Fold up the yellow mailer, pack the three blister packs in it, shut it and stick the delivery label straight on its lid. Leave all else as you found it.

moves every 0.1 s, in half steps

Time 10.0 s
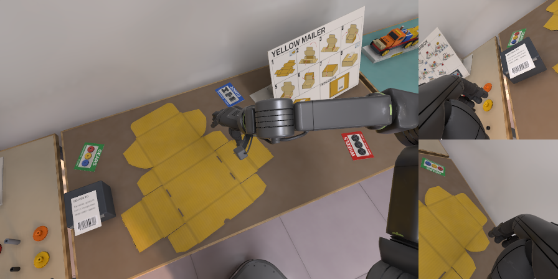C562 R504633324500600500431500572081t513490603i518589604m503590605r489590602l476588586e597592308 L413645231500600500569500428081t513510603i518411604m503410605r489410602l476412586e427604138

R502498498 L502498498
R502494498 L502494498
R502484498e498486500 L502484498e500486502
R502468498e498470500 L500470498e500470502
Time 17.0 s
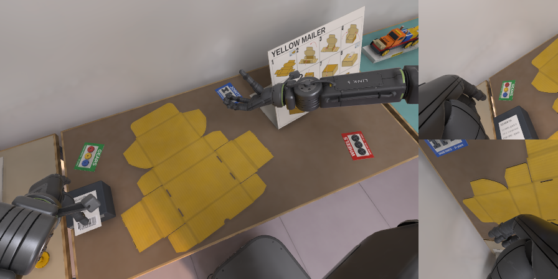C562 R515638368420482558461588474081t513490603i518589604m503590605r489590602l476588586e623594328 L426613278500600500558500419060t513511603i513412604m505464563r491466555l482467551e426573184

R603678530356628507500e495562487
R544618499367610521500e479564493
R505580476374598532500e473566493
R491564459379588532500e475566489
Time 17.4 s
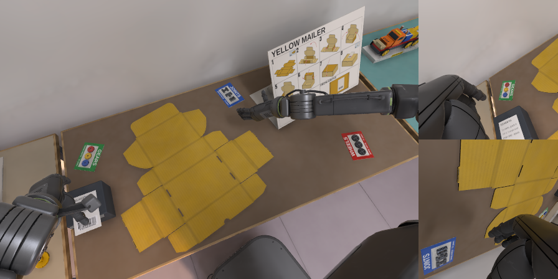C562 R529666372476546586426548453081t513490603i518589604m503590605r489590602l476588586e621606326 L426613278500600500558500419060t513511603i513412604m505464563r491466555l482467551e426573184

R488552446388580531500e478562485
R487540440396570528500e484556482
R487528440406558525500e488550481
R488518444417548523500e492544479
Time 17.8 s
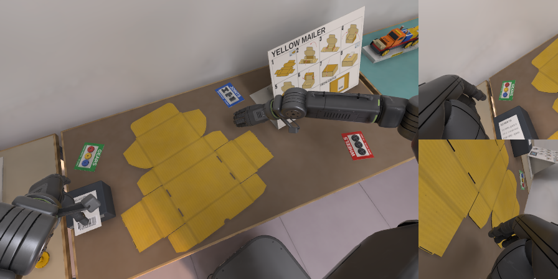C562 R527676362495589546403507475081t513490603i518589604m503590605r489590602l476588586e619616323 L426613278500600500558500419060t513511603i513412604m505464563r491466555l482467551e426573184

R489510452431538518500e494536481
R492502463448528514500e496528485
R497500475465518508500e497518490
R500500486481510506500
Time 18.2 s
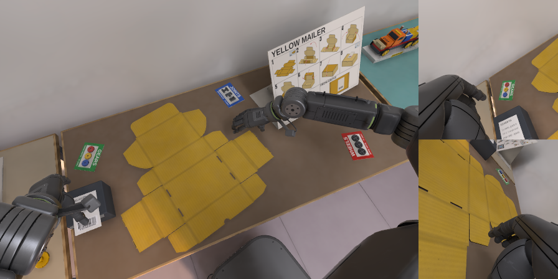C562 R526677354492599513400492495081t513490603i518589604m503590605r489590602l476588586e618621320 L426613278500600500558500419060t513511603i513412604m505464563r491466555l482467551e426573184

R499498494492504503500
R500498498
hold
hold
hold
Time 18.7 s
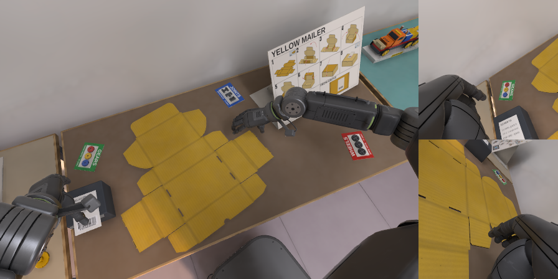C562 R525677353491599509400491497081t513490603i518589604m503590605r489590602l476588586e618621320 L426613278500600500558500419060t513511603i513412604m505464563r491466555l482467551e426573184

hold
R502498498
R502498496
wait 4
L502500500500504500500
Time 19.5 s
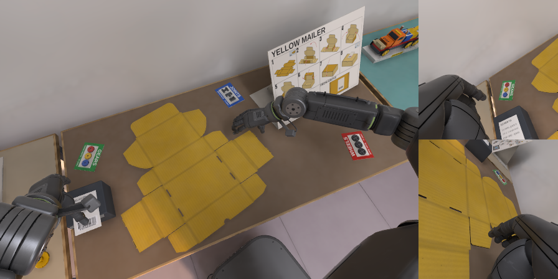C562 R526677353491599509400491497081t513490603i518589604m503590605r489590602l476588586e618621320 L426613278500600500558500419060t513511603i513412604m505464563r491466555l482467551e426573184

L503504508496512502500
L506510521494522503500e493512523
L510518535489536505500e491518543
L513526548489550505500e490532553
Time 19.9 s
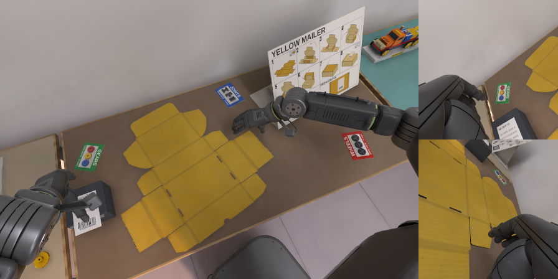C562 R526677353491599509400491497081t513490603i518589604m503590605r489590602l476588586e618621320 L426615282498600496548497412060t513511603i513412604m505464563r491466555l482467551e425574188

L519536559490562503500e489544559
Re496498502 L522546567494572501500e492562566
L528558572500576500500e498578570
L530572574508578497500e505596565
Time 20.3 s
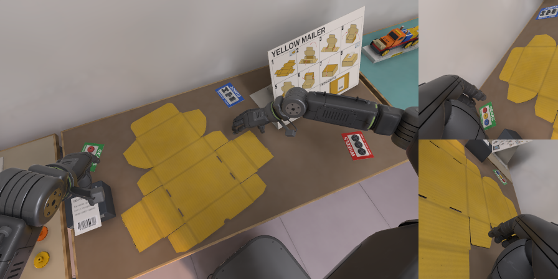C562 R526677353491599509400491497081t513490603i518589604m503590605r489590602l476588586e618621320 L430623293495600492509493401060t513511603i513412604m505464563r491466555l482467551e424584199

L530582572517576494500e515614560
L525594565525572491500e526626549
L518604552531562490500e538632537
L510614537536548488500e546630521
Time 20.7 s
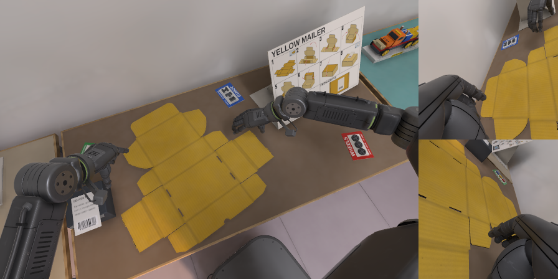C562 R526677353491599509400491497081t513490603i518589604m503590605r489590602l476588586e619621320 L434639306499600506465506407060t513511603i513412604m505464563r491466555l482467551e428604209

L504618521537536490500e553622508
L498618504535524492500e557610497
L495612491531514494500e556594488
L494600483525506497500e550576488
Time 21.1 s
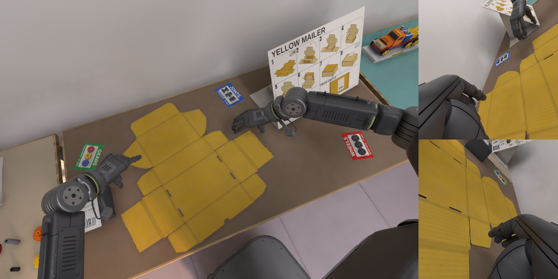C562 R526677353491599509400491497081t513490603i518589604m503590605r489590602l476588586e619621320 L435659309509596526450527418060t513511603i513412604m505464563r491466555l482467551e437624208

L496578483518502498500e540556488
L498552486e527536493
L499526492
hold
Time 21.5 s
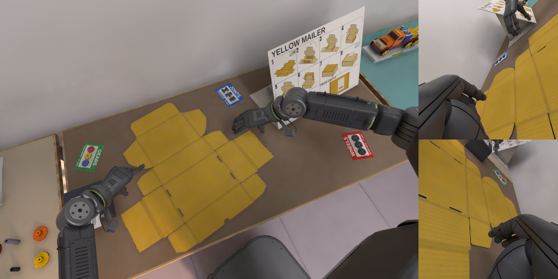C562 R526677353491599509400491497081t513490603i518589604m503590605r489590602l476588586e619621320 L434670307510594534449534421060t513511603i513412604m505464563r491466555l482467551e443632207

hold
hold
L500498498502500500500
hold
R496500500500498502500t500504501i500496501m500496500r500496500l500497502 L500500496t500496501i500504501
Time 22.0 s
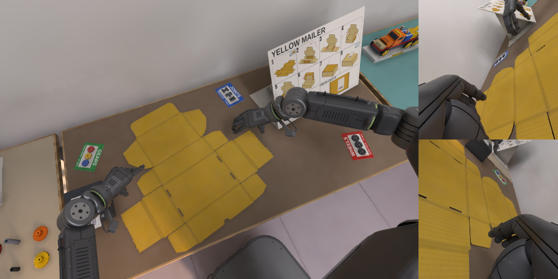C562 R526677353491599509400491497081t513490603i518589604m503590605r489590602l476588586e619621320 L434671307510593534449534421060t513511603i513412604m505464563r491466555l482467551e443633206

R486500500500496504500t500510501i500490501m500490500r500490500l500493504 L502504496t500490501i500510501
R475502503499492508500t500511501i500488501m500488500r500488500l500491504 L502510496t500488501i500512501
R470502502499492510500t500513500i500488500m500488500r500488500l501490504 L502514496t500487500i500509499
R467504504501490512500t500507500i500497500m500497500r500494500 L502514496t500493501i500503500
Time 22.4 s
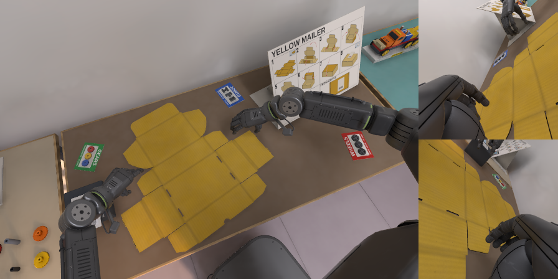C562 R522678353487599508401487493063t513501605i518577606m503578605r490578602l477579590e615623320 L434672307510593534449535421042t513499605i513425606m505464563r491466555l482467551e443633206

R469504504501490512500t500512500i500495500m500497500r500494500l500495502 L502514496t500487500i500510500m500500499r500500499l501500498
R470502502498490514500t500502500i500498500m500497500r500497500l500496501 L502512496t500496500i500503500m500500499r501500500l500500499
R470502502499492512500t500502500i500496500m500495500r500496500 L502512496t500489499i500511499r500500499
R468502502499492512500t500501500i500501500m500498500r500498500 L503514494t500502500i500498500m500500501r500500501
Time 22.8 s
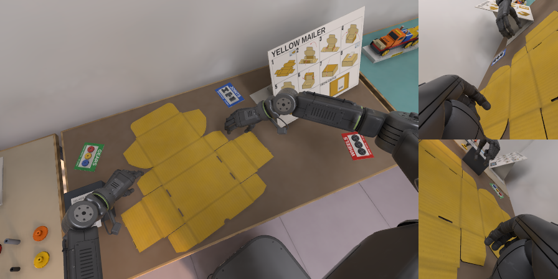C562 R516678354479597506403479488052t513508605i518572606m503574605r490572602l477573592e611626320 L434675306510593534449534421029t513489605i513432605m505464562r492466555l482468550e444634206

R467504504501492512500t500514499i500494500m500498500 L503514494500498500500i500498500m500500501
R469504504499490512500t499500500i500499500 L500514496t500505500
R469504504499490512500t500497500m500498500 L500512496
R469504504499490512500i500501500 L502512496
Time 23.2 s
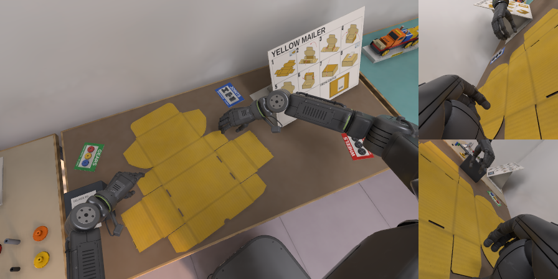C562 R510679355471596504406472482047t512512605i518570606m503572605r490571602l477572592e605630320 L434678306510593534450534421033t513492605i513430606m505464563r492467556l482468550e445635206

R469504504501492512500 L502512496
R473504503501492510500 L502512496
R484502500
R492500499500498504500
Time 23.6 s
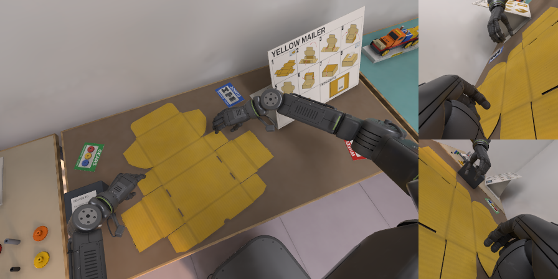C562 R505680356465594502408467478050t513508605i518570606m503571605r490571602l477572592e599632319 L434680306510593535450535421033t513492605i513430606m505464563r492467556l482468550e446636206

R500498498
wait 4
L502498498
hold
hold
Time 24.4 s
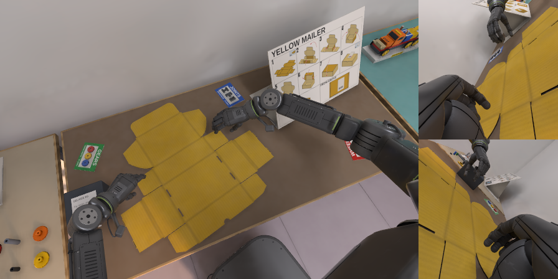C562 R504680356464593502409466478050t513508605i518570606m503571605r490571602l477572592e599632319 L434680305509593535450534421033t513492605i513430606m505464563r492467556l482468550e446636206

R496528498 L505526505
R490554497 L507552509
R490560497 L507560509
R496544498 L505544505
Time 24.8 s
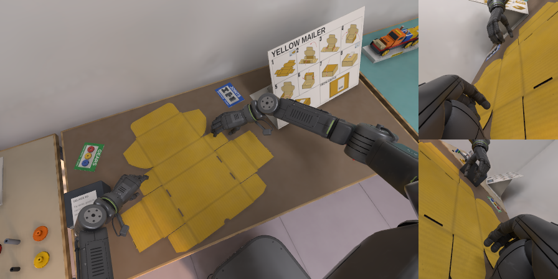C562 R503687356464593502409466478050t513508605i518570606m503571605r490571602l477572592e595635317 L435687307510593535450535421033t513492605i513430606m505464563r492467556l482468550e448638209

R500524498 L504524500
R502508496
hold
hold
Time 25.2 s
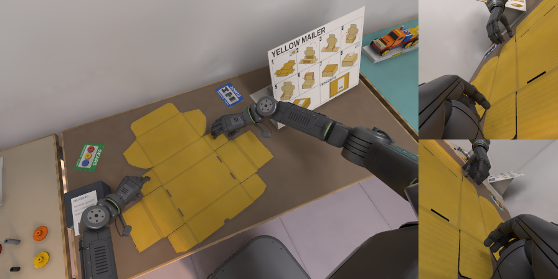C562 R503689355465594502409466478049t511509604i518570606m503571605r490571602l477572592e593636317 L436689307509593535450534420032t511491604i513430606m505464563r492467556l482468550e449639211

hold
R498502498t502498500 L504500502
R496498498 L507496505t502502500
R500496500 L513494508
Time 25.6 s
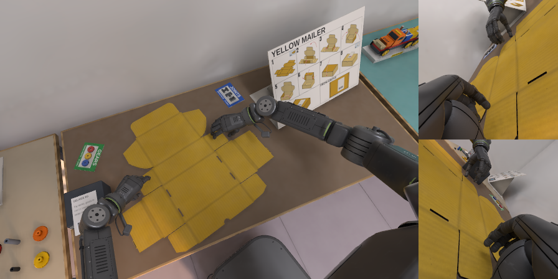C562 R503689355465594502409466478050t512508604i518570606m503571605r490571602l477572592e593636317 L436689307509594534450534420034t512493604i513430606m505464563r492467556l482468550e449639211

R506496503t503498500 L519496510
R512498503 L521496512502500500500
L521496512t500499500
R502498496 L513498506
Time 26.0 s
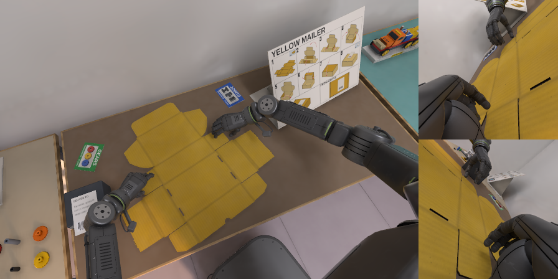C562 R504689356465593502409466478051t514507604i518570606m503571605r490571602l477572592e594636317 L439689310509593535450534421035t513494604i513430606m505464563r492467556l482468550e450639211

R491498491t500499501
R485498486 L506500501
R484498484t500501501 L511498505t500498501
R489496489t500503500 L517498508t500497501
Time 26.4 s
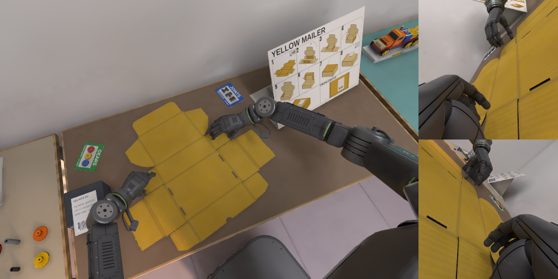C562 R502689354465594502409466478053t512505605i518570606m503571605r490571602l477572592e594636317 L440689310509593535450534421036t511495604i513430606m505464563r492467556l482468550e450639212

R495492493502500502500t501504500 L519498510
R500488498502500504500 L515496508502500500500t502494500
R500480496501498508500t502506500 L509492505504502500500t504491500
R501474494503498510500t502508500 L506486501506502499500t505490500
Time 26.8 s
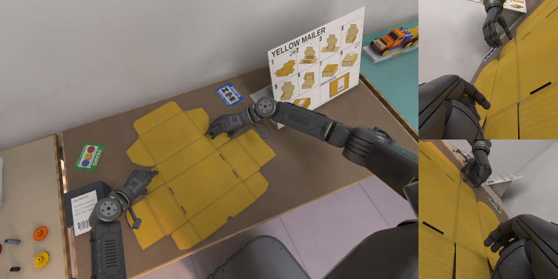C562 R502687354462593503410464477056t511502604i518570606m503571605r490571602l477572592e595636316 L442688312509593535449535421039t510498604i513430606m505464563r492467556l482468550e451640212

R499468492503498512500t503510500e512496501 L506480499508502499500t505488500
R497466490503498512500t503511500 L506474497510502499500t506487500
R495468489503496512500t504513500 L508470499512502499500t506486500
R491470487503496512500t504514500 L510468501512502499500t507486500
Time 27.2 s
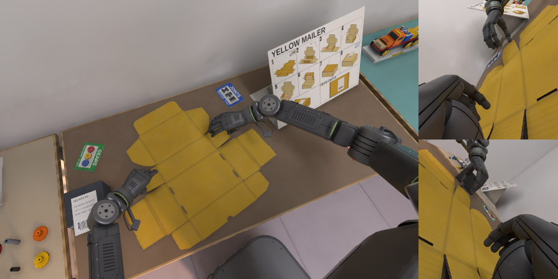C562 R501681353456590504413459474056t510502604i518570606m503571605r490571602l477572592e598635316 L443684311509591540448539424038t510497604i513430606m505464563r492467556l482468550e451640210

R489472487503496512500t505514499 L512468501512502497500t507485500
R491480489t505515499 L514468504512502497500t508484499
R495488493t506516499 L516472504512502497500t508484499
R506486503t506516499 L513482506510502497500t508484499
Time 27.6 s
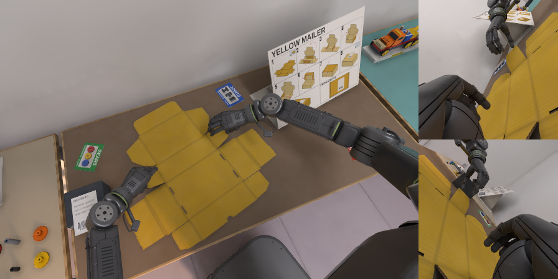C562 R500677352453588505415456473052t511506604i518570606m503571605r490571602l477572592e599635316 L444678312510588546447544427034t511493604i513430606m505464563r492467556l482468550e451640208

R519482512500500504500 L508490503t508485499
R526496517505502511500 L495488495t508486499
R530516518512502519500t501500501 L484482486t504493500
R529534509517502524500t497492501 L476492477512500503500t497507501
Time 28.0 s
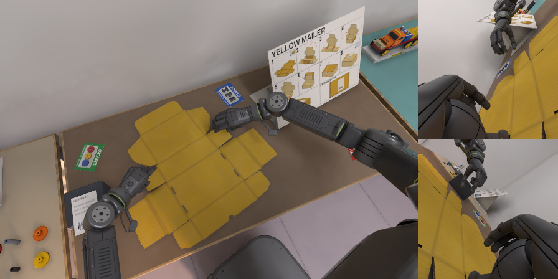C562 R504678355447584509418451471041t516518604i518570606m503571605r490571602l477572592e601636315 L443676311511587548447546429021t518481604i513430606m505464563r492467556l482468550e450640207

R526542505519502526500t497490501 L475514473521498507500t495511501
R520546502521502527500 L479534475529498509500
R516546502519502524500t499496500 L482544480531498510500
R510534501514502516500t499498500 L488548482531498510500t499503500
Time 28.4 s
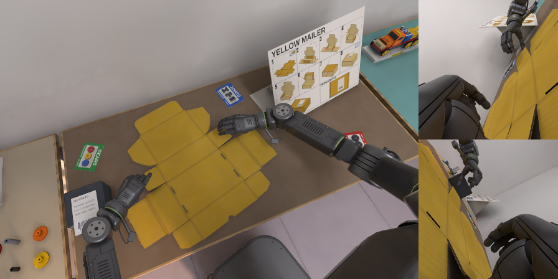C562 R507685356434573518426442466049t513509604i518570606m503571605r490571602l477572592e600644306 L439681307506578562445555437032t513491604i513430606m505464563r492467556l482468550e455644203

L494548485529498509500
R502504498502500502500 L499532490519498508500e524516505
L501516494
hold
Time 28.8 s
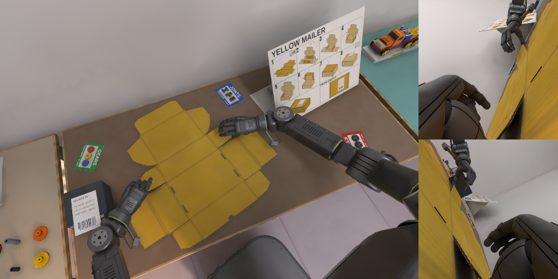C562 R508687356433572520427441465050t513508604i518570606m503571605r490571602l477572592e599645305 L438686306503571570443559443033t513492604i513430606m505464563r492467556l482468550e460647204

hold
hold
R496500496 L509498505
R491500493 L517498512
R487502490 L522500517
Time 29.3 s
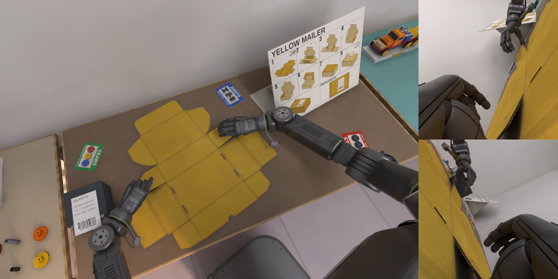C562 R507687356433572520427441465050t513508604i518570606m503571605r490571602l477572592e598645305 L439687307503571570443559442033t513492604i513430606m505464563r492467556l482468550e460648204

R487500490 L522500517
R489492491 L517492512
R491480491 L513482508
R487466486501500494500 L517468510496502502500
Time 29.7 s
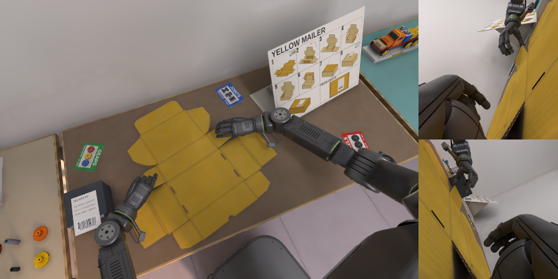C562 R505686355433572520427441465050t513508604i518570606m503571605r490571602l477572592e598645304 L442686310503571570443559442034t513493604i513430606m505464563r492467556l482468550e461648205

R478456483501498488500e521478525 L526458517489502505500
R467458476501496478500e515464542 L537458526479504508500t500499500
R457468473499496470500 L542466533471504509500
R455478473496498465500 L542476535465502508500t500498500
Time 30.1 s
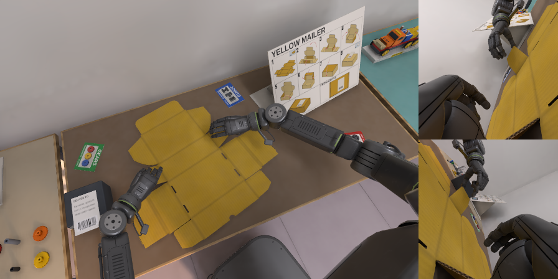C562 R500680351442579519421451464051t512507604i518570606m503571605r490571602l477572592e601640310 L448679314501579562440550437034t513494604i513430606m505464563r492467556l482468550e456645205

R455486475490504463500 L538486535463496504500
R458492479486510466500 L534490534464490498500t500497500
R460494481483516470500t501502501 L530494534465484492500
R462498483480524478500t501503501 L527496531471476487500
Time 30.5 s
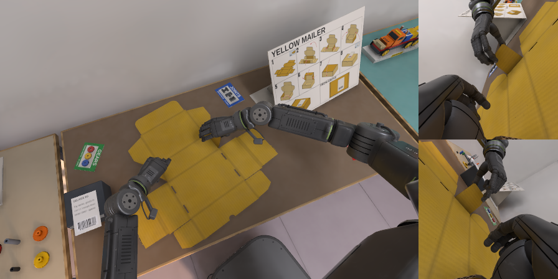C562 R492679347461591515411467470052t512507604i518570606m503571605r490571602l477572592e596633319 L454678320499590543443534425034t512493604i513430606m505464563r492467556l482468550e451640212

R463500486478530485500 L525500531480470484500e504496535
R463504488477534493500 L525504529486466482500t501497501
R465510488476536497500 L525510529490464481500
R465518486476536501500 L525520527493466477500
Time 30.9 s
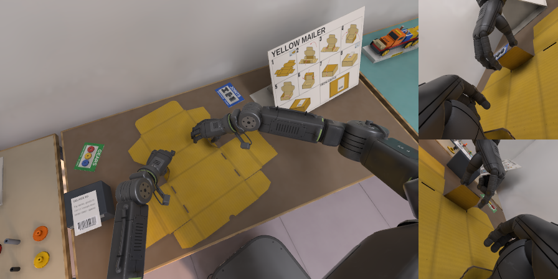C562 R486680345470595509405471493050t513508605i518570606m503571605r490571602l477572592e590634319 L458679325501595532462530412033t512492605i513430606m505464563r492467556l482468550e453640218

R469530486477534503500 L521530525497466477500t500497500
R475542487485528506500 L520542520500472484500
R479548488493522505500t501503499 L518548514503478492500t500498499
R487536488 L513536508
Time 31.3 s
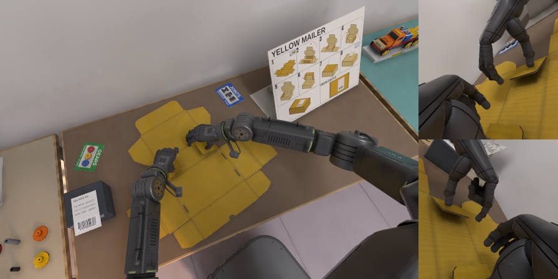C562 R481686343469595504406468513049t512509605i518570606m503571605r490571602l477572592e585639314 L462686329506595531482532407031t512490605i513430606m505464563r492467556l482468550e460644221

R497514494 L506514501
R504482500500494498500t502502500 L496478496498506500500t502500500
R511454507500486496500 L487450490496514500500
R528436519501480494500t502499500 L472434479494520501500t502502500
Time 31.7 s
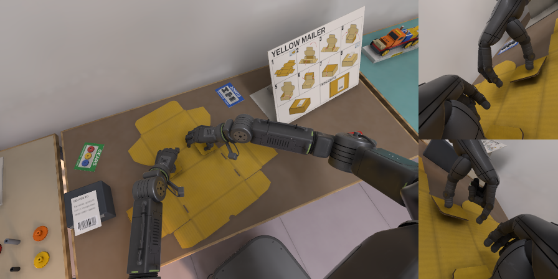C562 R481685343470595504406470512048t513510604i518570606m503571605r490571602l477572592e585638315 L461684329506595531481531407031t513490604i513430606m505464563r492467556l482468550e459644221

R547440526499476492500t501499500 L460442463492524503500
R561462533499474490500 L449462454492526503500
R569482532499474492500t499499501 L448482446492526503500t500501500
R575494497498476496500 L478494429494524501500t499501500
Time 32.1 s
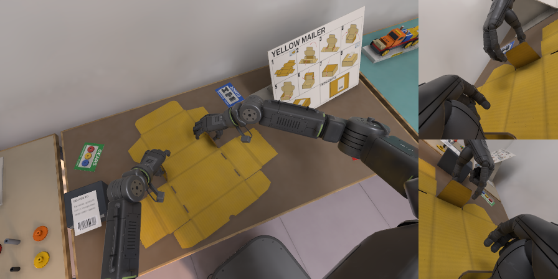C562 R491677348475597500403475498049t514509604i518570606m503571605r490571602l477572592e591631321 L453677322509596525466526410032t513491604i513430606m505464563r492467556l482468550e450638217

R580496455500478500500t499499500 L517498409498522500500
R589496426500478502500e594488489 L539498392502522498500
R600498423500478502500 L540500382502522498500
R608504438498478502500 L522506378502522498500
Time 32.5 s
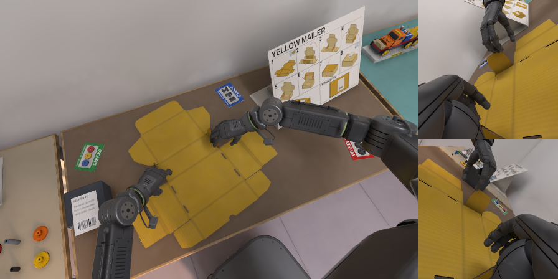C562 R506677339474597497405474485050t513508604i518570606m503571605r490571602l477572592e607629320 L457676304512596524455526415033t513492604i513430606m505464563r492467556l482468550e447637202

R610512452498480502500 L510514378502520498500
R605520448498480504500 L514520383502520496500
R598526435498480504500 L529526387502520496500
R590530420498478504500 L547530391502522496500
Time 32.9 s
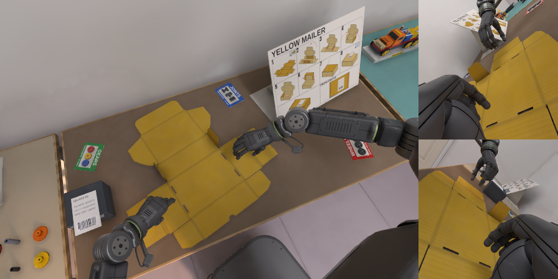C562 R524680329473596493408472473050t513508604i518570606m503571605r490571602l477572592e623625315 L460680284516596524445528422033t513492604i513430606m505464563r492467556l482468550e446634184

R580530417498480502500 L552530397502520498500
R553520440498486502500 L538522430500514498500
R526512469 L520512464
R507504491
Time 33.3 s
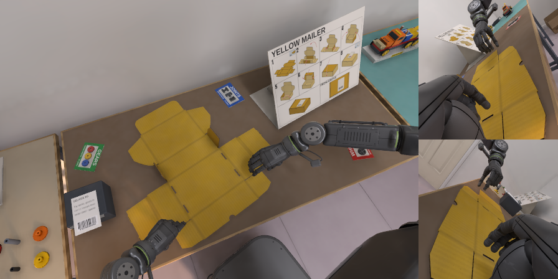C562 R535683318472596490411471465050t513508604i518570606m503571605r490571602l477572592e631622310 L467684270519595523438530427033t513492604i513430606m505464563r492467556l482468550e448631173

hold
hold
R504512498 L502512498
R504524498 L502524496
